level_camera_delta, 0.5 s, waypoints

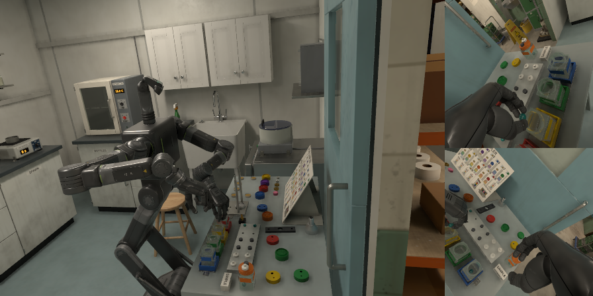R -144 566 1015, 0 100 0, 99 0 12, 27, tips 15 26 125, 23 67 126, 7 68 125, -10 40 66, -21 39 59. L -94 747 1237, 1 100 0, -63 0 77, 9, tips 15 -34 125, 24 -58 125, 6 -58 126, -10 -41 60, -21 -40 54. Base. Camera 867, -3 32 95, 99 10 0

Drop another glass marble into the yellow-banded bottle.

R501499500t500500500m500500500r500500500l500500500 L491511499500505501491t500495498i499503499m500504498r500500500l500500500 B500500500
